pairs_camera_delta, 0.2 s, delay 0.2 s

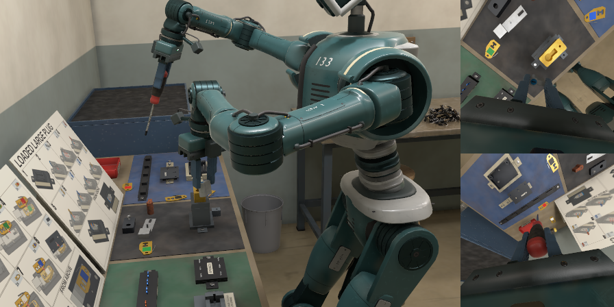R -201 -203 1426, -30 90 32, -21 27 -94, 29. L -62 63 1157, -4 91 42, 79 -23 57, 29. Base. Camera 554, -4 -95 -31

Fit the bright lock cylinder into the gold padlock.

R: position x=+0 y=+0 z=+0 grip=-29 | L: position x=-8 y=-14 z=+25 rotation rx=-1.0 ry=-28.5 rz=-7.0 grip=-29 | base forward=+0 left=+0 turn_left=+0.0
